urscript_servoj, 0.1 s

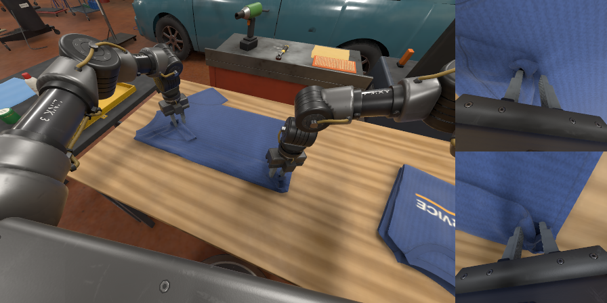R joints 99 14 -114 105 -64 4 -19, 477 -94 27, -2 6 -100, 32 -94 -6, 30. L joints 97 22 -128 52 -65 26 -9, 664 351 28, 0 0 -100, 73 -68 0, 30. Torso joints 671. Base. Head 12 52. Camera 125 15 560, 61 13 -78, 20 -98 0
servoj([1.7255, 0.2422, -1.9840, 1.8347, -1.1140, 0.0696, -0.3260]) # right
rq_move(184) # right
servoj([1.6911, 0.3869, -2.2260, 0.9069, -1.1316, 0.4524, -0.1643]) # left
rq_move(185) # left
set_torso([0.671])
set_base([0.000, 0.000, 0.0000])
set_head([0.2024, 0.8989])

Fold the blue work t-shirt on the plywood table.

servoj([1.7442, 0.1769, -2.0064, 1.8260, -1.1736, 0.0531, -0.2763]) # right
rq_move(175) # right
servoj([1.6922, 0.4599, -2.1644, 0.9919, -1.0749, 0.3960, -0.1381]) # left
rq_move(176) # left
set_base([0.000, 0.000, -0.0001])
set_head([0.2008, 0.8989])
